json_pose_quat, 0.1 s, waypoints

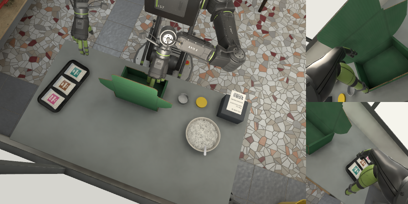R 420 -308 194, 1 1 -100, 99 17 1, 96, tips 15 -12 123, 24 105 124, 6 106 125, -10 40 72, -21 38 69. L 478 48 189, 0 0 -100, -100 0 0, 96, tips 15 12 123, 24 -105 124, 6 -106 125, -10 -40 66, -21 -39 60. Base. Camera 893 154 1134, -30 -7 -95, -34 94 4
{"right": {"position": [0.420, -0.308, 0.194], "rotation": [0.001, 0.645, 0.765, 0.005], "gripper": 0.096, "thumb": [0.015, -0.012, 0.123], "index": [0.024, 0.105, 0.124], "middle": [0.006, 0.106, 0.125], "ring": [-0.010, 0.040, 0.072], "little": [-0.021, 0.038, 0.069]}, "left": {"position": [0.478, 0.048, 0.189], "rotation": [0.000, 0.707, -0.707, -0.001], "gripper": 0.096, "thumb": [0.015, 0.012, 0.123], "index": [0.024, -0.105, 0.124], "middle": [0.006, -0.106, 0.125], "ring": [-0.010, -0.040, 0.066], "little": [-0.021, -0.039, 0.060]}, "base": [0.000, 0.000, 0.000]}

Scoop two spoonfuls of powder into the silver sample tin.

{"right": {"position": [0.421, -0.309, 0.193], "rotation": [-0.004, 0.646, 0.763, 0.005], "index": [0.023, 0.106, 0.124], "ring": [-0.010, 0.040, 0.070], "little": [-0.022, 0.039, 0.064]}, "left": {"position": [0.478, 0.048, 0.188], "rotation": [0.000, 0.707, -0.707, 0.000], "index": [0.023, -0.106, 0.124]}, "base": [0.000, -0.001, 0.000]}
